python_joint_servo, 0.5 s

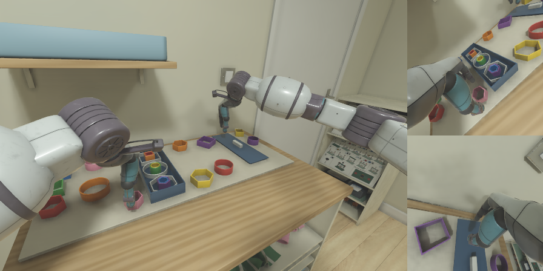R joints 126 41 -79 77 58 -80 56, 968 -287 965, -1 0 -100, 94 -34 -1, 27, tips 21 25 153, 22 91 155, 8 54 92. L joints 119 59 -72 125 64 -79 53, 688 183 947, 0 0 -100, -98 21 0, 45, tips 22 -13 153, 22 -102 155, 9 -54 93. Torso joints 292. Base. Camera 253 195 1288, 81 -42 -40, -45 -89 4
right.servo_j([2.198, 0.709, -1.386, 1.347, 1.006, -1.394, 0.976])
right.gripper.move(0.027)
right.move_thumb(0.021, 0.025, 0.153)
right.move_index(0.022, 0.091, 0.155)
right.move_middle(0.008, 0.054, 0.092)
left.servo_j([2.068, 1.036, -1.257, 2.184, 1.124, -1.387, 0.930])
left.gripper.move(0.045)
left.move_thumb(0.022, -0.013, 0.153)
left.move_index(0.022, -0.102, 0.155)
left.move_middle(0.009, -0.054, 0.093)
torso.move(0.292)
base.move(0.000, 0.000, 0.000)

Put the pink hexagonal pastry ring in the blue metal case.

right.servo_j([2.203, 0.768, -1.398, 1.234, 1.003, -1.355, 0.928])
right.move_middle(0.009, 0.054, 0.092)
left.servo_j([2.071, 1.037, -1.256, 2.183, 1.127, -1.388, 0.929])
left.move_thumb(0.022, -0.014, 0.153)
left.move_index(0.022, -0.103, 0.155)
torso.move(0.291)
